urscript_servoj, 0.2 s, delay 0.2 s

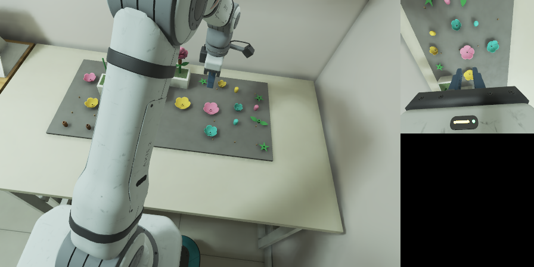R joints 17 32 97 1 52 78, 593 -159 159, 0 1 -100, -99 10 0, 25. Torso joints 495. Base. Camera 13 -130 738, 54 -2 -84, 9 -99 8
servoj([0.2950, 0.5615, 1.6853, 0.0142, 0.8997, 1.3672])
rq_move(198)
set_torso([0.495])
set_base([0.000, 0.000, 0.0000])

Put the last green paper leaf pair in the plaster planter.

servoj([0.4668, 0.6614, 1.6054, 0.0001, 0.8812, 1.3625])
set_base([0.000, 0.000, 0.0001])
